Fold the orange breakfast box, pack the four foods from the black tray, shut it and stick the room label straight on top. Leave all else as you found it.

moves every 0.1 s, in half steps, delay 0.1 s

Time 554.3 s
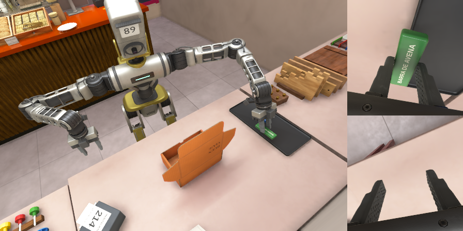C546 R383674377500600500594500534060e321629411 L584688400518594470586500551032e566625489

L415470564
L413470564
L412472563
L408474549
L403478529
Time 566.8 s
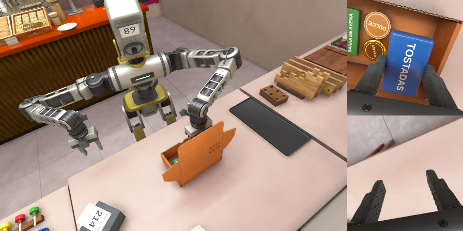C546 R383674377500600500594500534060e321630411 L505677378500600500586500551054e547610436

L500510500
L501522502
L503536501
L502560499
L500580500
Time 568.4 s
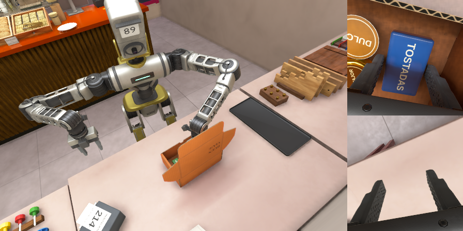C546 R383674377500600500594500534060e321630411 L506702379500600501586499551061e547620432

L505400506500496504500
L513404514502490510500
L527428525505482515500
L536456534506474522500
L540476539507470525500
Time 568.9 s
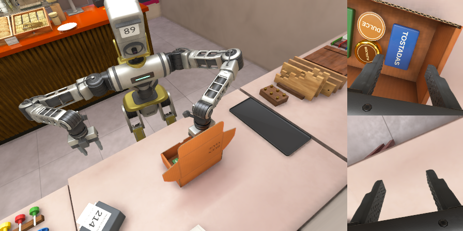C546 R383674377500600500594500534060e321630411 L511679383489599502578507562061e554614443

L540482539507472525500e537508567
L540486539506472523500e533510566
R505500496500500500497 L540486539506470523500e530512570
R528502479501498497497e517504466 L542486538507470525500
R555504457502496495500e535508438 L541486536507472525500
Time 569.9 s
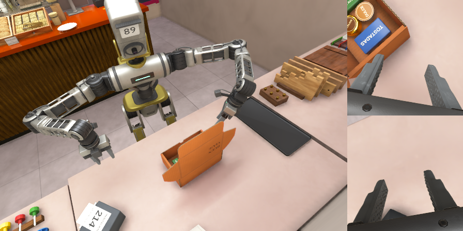C546 R405675362506600502592494538051e339634387 L531671402448585495529523593061e566622479

R599504467501496497500 L543484535505472526500
R601504475499494498500 L543484531505472524500
R602504482499494498496 L542484525506472523500
R604504487500494500500 L540486506507472525500
R605502493500494500500 L537490485507472525500
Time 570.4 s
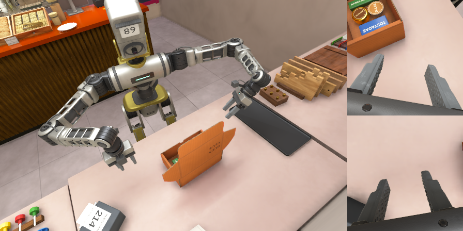C546 R432677355507600504590492543047e364636374 L543666410432572483499521598061e566626490

R605502502499494503500 L534494449507472525500
R603502508497494503496 L531498415507470525500
R602502515497494503500 L529500396506470523500e500492414
R600502520497494503500 L529500392505470524500e495498408
R596500526495494504500 L528500393504472522500e488504407
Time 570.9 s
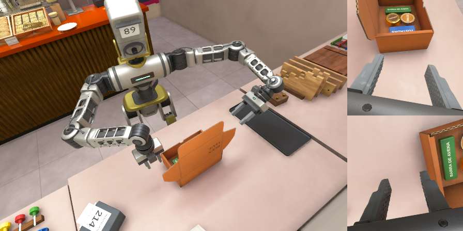C546 R460677357503600504588495548043e392635370 L552665392424556468469511594061e566626473

R589500530495496504497 L528502399506474522500
R572500528495496503500 L523500412504478518500
R555500523496496502500 L517500433502482514500
R531500514 L508500461502488508500
R511500504
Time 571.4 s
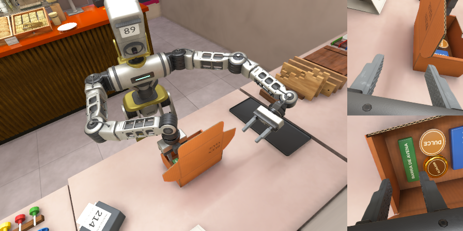C546 R480677363500600500586500551040e410633373 L558665369423544454449501586061e561630454

hold
hold
R499536503 L498500501
R498572505
R497592503 L498500501
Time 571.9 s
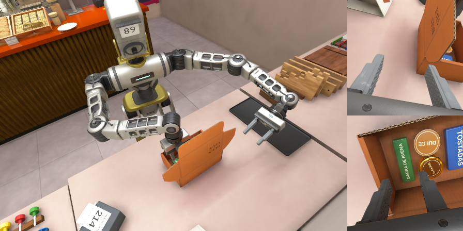C546 R480682364500600500586500551040e409636373 L558665369423544454448500586061e561630454

R498594501
R498590501
R500578500 L492500497
R500560500 L457504483
R500542500 L425508471
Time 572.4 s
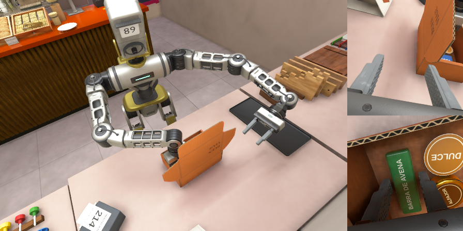C546 R480705364500600500586500551040e409646375 L556665368423544453448500586061e562629455

R498538501 L431508490
L458506519
L472504535
L469502534
L463500526e507488534
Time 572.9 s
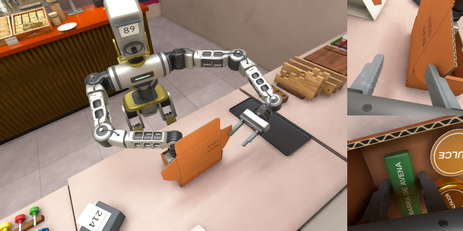C546 R480705364500600500586500551040e409646375 L541666371424544453448501585061e565629466

L457496516
L452494505
L454494497
L471494494
hold
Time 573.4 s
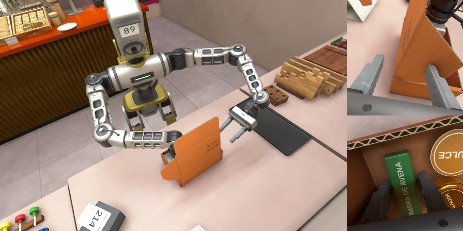C546 R480705364500600500586500551040e409646375 L530665374423544453448501586061e566627470

hold
hold
L486500484
L472498473
L465498468
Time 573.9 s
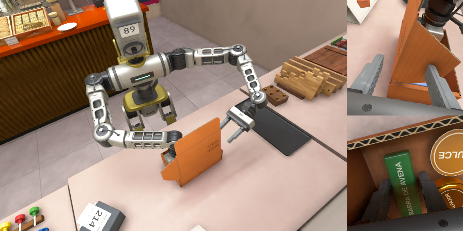C546 R480705364500600500586500551040e409646375 L528664373423544453449501586061e565626468

L470500468
L474502468
L478502466500500500495
L480500472
L482498480
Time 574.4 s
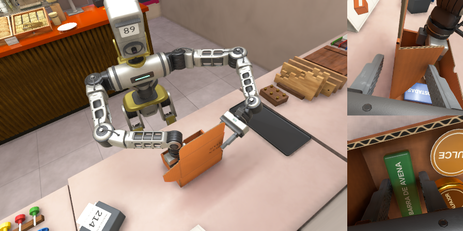C546 R480705364500600500586500551040e409646375 L520664365423544454449501586056e563626460

L488500488
hold
hold
L503504497501500502460
L503504497501500502460
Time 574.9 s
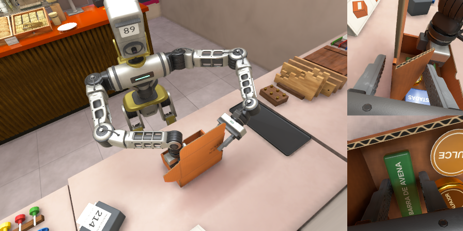C546 R480705364500600500586500551040e409646375 L518663364423544454449501586056e563626459

L502504495502500499460
L503506497502500499477
hold
hold
hold
hold
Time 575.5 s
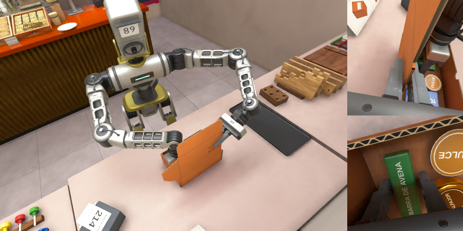C546 R480705364500600500586500551040e409646375 L518663364423544454449501586008e563626459

R500504500
R500470500
R502426499
R502396499 L500506500
R500390500
R496398495502502499481
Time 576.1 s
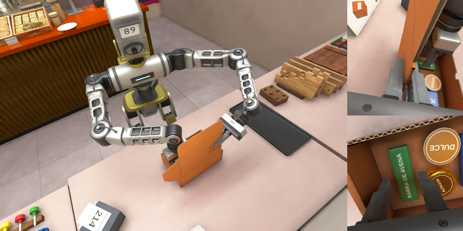C546 R480689364500600500586500551040e409636373 L518663363423544454449500586008e563626459

R475420479505506491500
R451444461510512480472
R437458450512516474500
R438462447512516474495
R444470440511514477500
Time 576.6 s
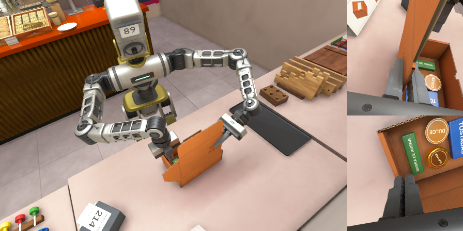C546 R470670356515599506589484543000e391633370 L518663363423544454449500586008e563626459

R450480430511514477500
R461486419510514478500
R473488413509516476500
R492492411509518476500
R513494413507518477500
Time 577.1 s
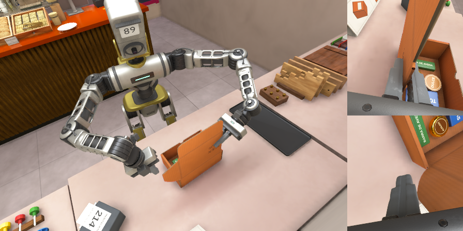C546 R459665335538592512588460528000e383634370 L518663363423544454449500586008e563626459

R543494430505516478500
R565496455504514480500
R580502496501508484500
R578504535501502488500
R532504551499492494500
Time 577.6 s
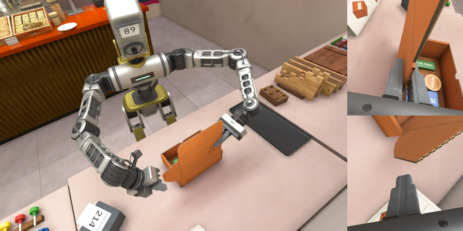C546 R473664325555583511581444516000e395635371 L518663363423544454449500586008e563626459

R483500550499482498500
R462498551500478500500
R470498555502476499500
R481498559500476500500 L501506502497498499500
R491496561500476500500 L503506501494494496500
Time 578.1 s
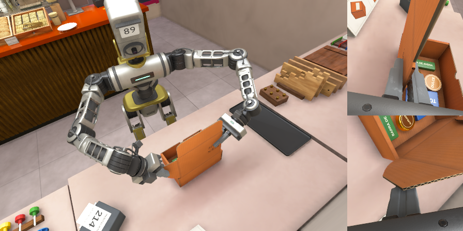C546 R470664339554582520577443529000e385639371 L517663364421544456452501588008e563626459

R505496564501474502500 L502506504490492493500
R516500563503476501500 L501508506485492491500
R520504557502484499500 L496508511478492486500
R515508548 L494510516473494484500
R505510535 L490512518469496481500e508504542
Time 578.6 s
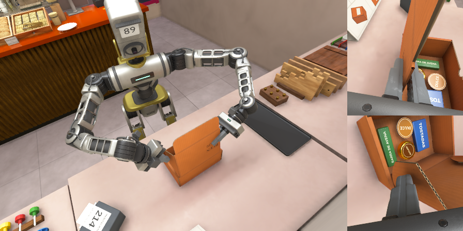C546 R472665355549582529570443542000e384641371 L516663367426543448451520585008e565627466

R496512524 L489514518467496482500e508508541
R491514515 L488516521467496480500e507512543
R492514512 L488518521467498480500e507516539
R492512512 L488520521467500480500
R490512511 L488522521467502480500
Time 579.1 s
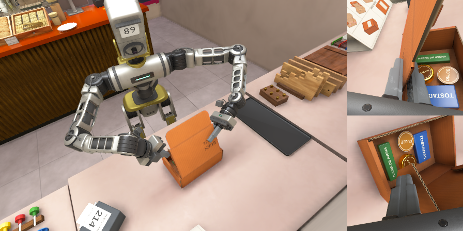C546 R470668360549582529570443542000e380644372 L513666372434538435455549575008e566630477

R490514511 L487524519469502481500
R488508508501500502500 L486524517469502481500
R476474487495500509500 L488524517475502483500
R465442468490500516500 L492520512481500487500
R474452472492500512500 L496514506490500493500
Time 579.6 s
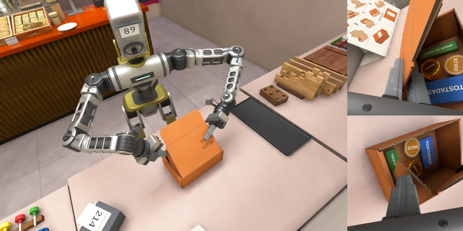C546 R466666359546585527573447543000e378640371 L510670376440530426466575558008e566636483

R491484489 L499508503
hold
hold
hold
hold
R504460509491502509500
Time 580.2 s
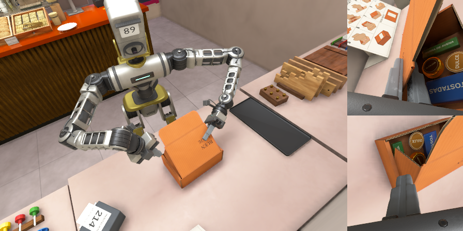C546 R463662357542587526575451544000e378639371 L510671377441529425468577555008e566636484

R511424524481504515500
R531426548478504519500
R548454566480504518500
R561476575481502515500
R568490576480502514500
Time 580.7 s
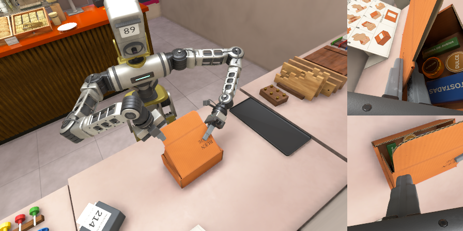C546 R472647370529595508582471549000e391625370 L510671377441529425468577555008e566636484

R572496575482502513500
R575498571483502510500
R580508560485502507500
R581520551488502503500
R544530543
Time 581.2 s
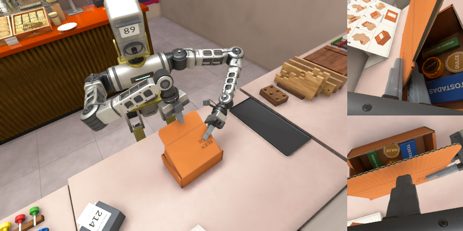C546 R493649388521598493585486551000e415617376 L510671377440529425468577555008e566636484

R501536539
R481546531
R483556525
R490562516 L505502497502498504500
R496562506
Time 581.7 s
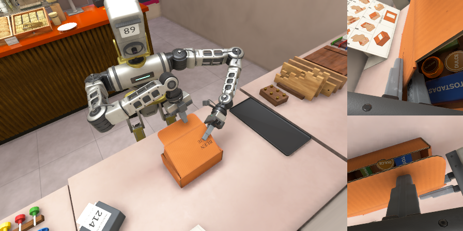C546 R492661395522597491585486550000e414623375 L509672377440529425469578555008e566637484

R500554496
R504546489 L505498496
R503534492
hold
R497508499
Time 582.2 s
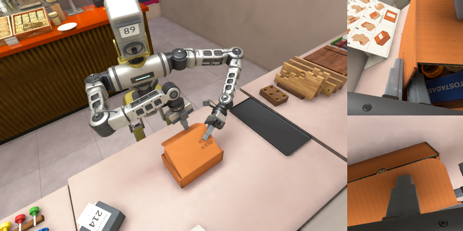C546 R493669394521597491585486551000e414627375 L510672377440529425469578555008e566637484

hold
R498508496
R506516484501498502500
R513526472501496502500
R514530469 L499500503499502503500
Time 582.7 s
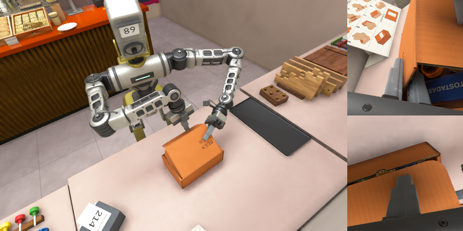C546 R494672391521597492584486552000e414628375 L510672377441529424468577555008e566637484

R511528475 L497502503496502502500
R507528486 L494508507489502496500
R500528496 L492514510483502492500
R496528502 L490518511480502490500
R495524503 L490520511477502489500
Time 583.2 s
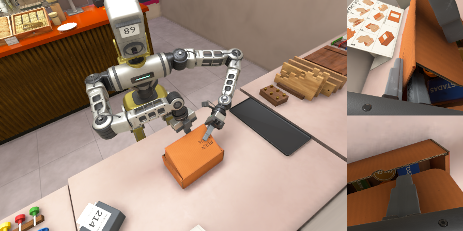C546 R495679389521598492584486552000e414632375 L510674378443524421473585545008e565641486

R495516504 L489522509477504489500
R494504505 L491522509479504488500
R487470506506500504500 L494516507486502493500
R481434507512498508500
R484418499
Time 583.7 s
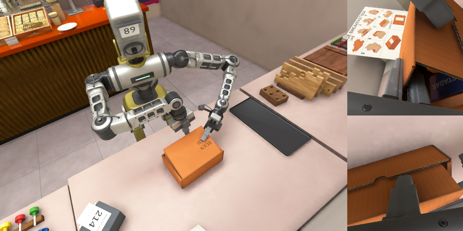C546 R492672392518598498584486552000e413630375 L508677380444517419482593532008e563651490

R490426487503500503500
R503456463
R516486444
R515502456
R507502481
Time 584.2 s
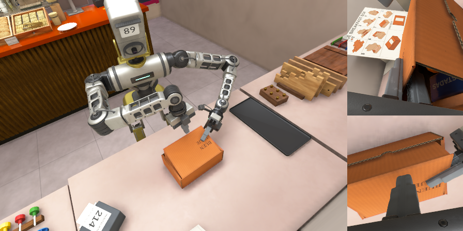C546 R493664383517599498584486552000e414625375 L508677380444517419482593532008e563651490

hold
hold
R504526494503500501500
R505548487506498504500
R502544490
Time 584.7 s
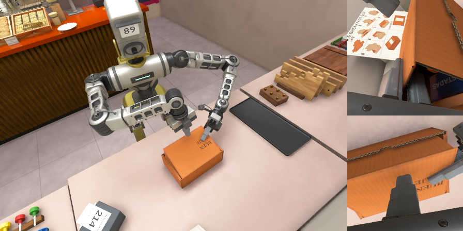C546 R494671381515599501584487552000e414628375 L508677380444517419482593532008e563651490

R501524497503500501500 L500504500501500502510
R500510500 L501504502501500502507
L505500506
R499504498 L514494520
L524490533
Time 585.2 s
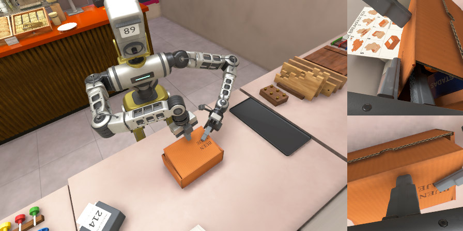C546 R494672381515599502584486552000e414629375 L510677383444517419482593532015e563651493

R500504500 L527490540
L527492540
R498504501 L527492538
R498506501 L527490538
R498506501 L527492538
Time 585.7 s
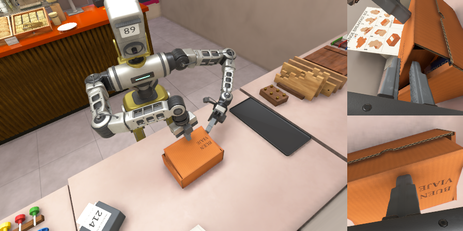C546 R494673381515599502584486552000e414630375 L517675392444517419482593532015e561647505

R498506501 L526492537
R498510501 L524494533e482504541
R497518503 L516496521
R496528506
R494534507
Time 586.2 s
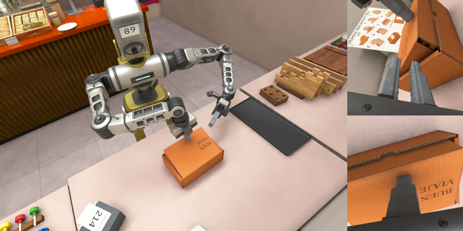C546 R493678382515599502584486552000e414632375 L522674399444517419481593532015e557646513

R496534506
R497532503
R499528503
R498524501
R500518500
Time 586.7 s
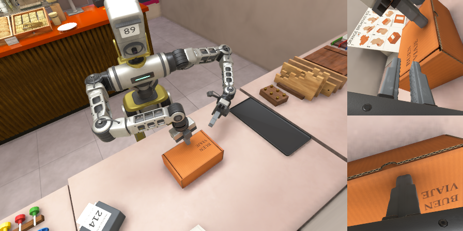C546 R493684383515599502584486552000e413636375 L522674399444517419481593532015e557646513

R500510500
hold
hold
R500464500500498500500
R495428498499498498510e497474497
R465436481500506491506e453484484
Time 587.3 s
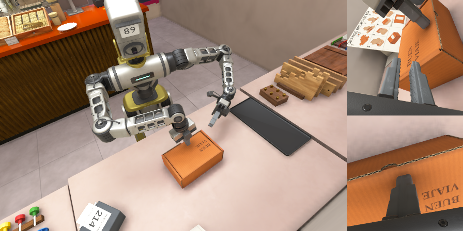C546 R493680383515599502584486553000e412633374 L522674399444517419481593532015e557646513

R429476460502516486500
R410498447504520480505
R410500447504520480507
R410498449504520480500
R410498449502522481500
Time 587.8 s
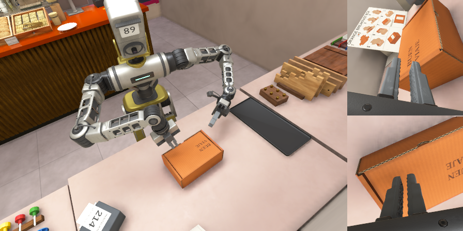C546 R473675372530595500588472539008e382637370 L522674399444517419481593532015e557646513

R410498449502522481500
R410496449504522480505
R410498447504520480500
R410498447502520481503
R410498447502522481500
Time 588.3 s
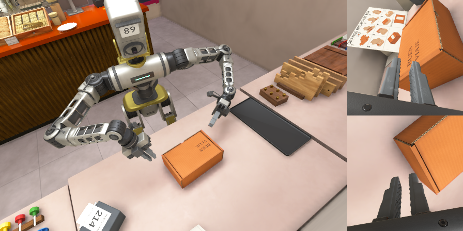C546 R449674358547588495587455521016e352640380 L522674399444517419481593532015e557646513

R410498447502522481500
R410498447502522481500
R409496445502520481505
R407496446504520480500
R408498448503522479500
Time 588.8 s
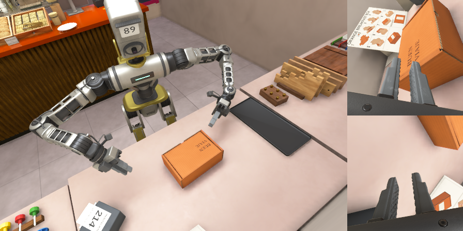C546 R422673342561578486579438501021e332639395 L522674399444517419481593532015e557646513

R410498447502522479500
R409496445502522481505
R407496446502522481500
R407496446502522481500
R410498449502520481500
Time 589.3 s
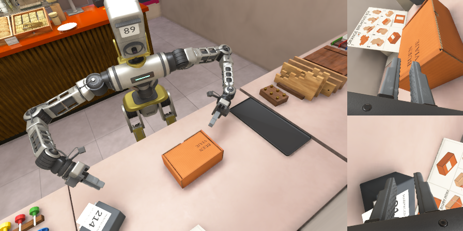C546 R399672329570567475566426486026e324636406 L522674399444517419481593532015e557646513

R418498452503518483504
R431498459502516486500
R444498469501514488500
R467498482501508493500
hold
